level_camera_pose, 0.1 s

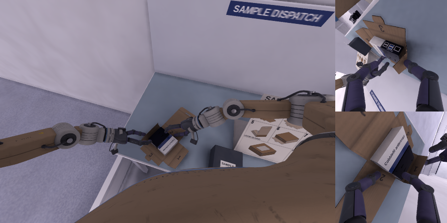R 21 607 261, -70 72 1, -72 -70 0, 48, tips 0 -32 146, 0 33 147. L -103 580 226, 83 54 15, -48 55 69, 58, tips 0 38 146, 0 -37 147. Base. Head -18 57. Camera 644, 0 84 54, 100 0 0
R505652315430572501428430500048t500500500i500500500 L474645307583554515452555569058t500500500i500500500 B500500500 E500500

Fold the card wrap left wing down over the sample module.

R505653315430572501428430501064t500484502 L477644304583554514452555569059t500500499 E501500
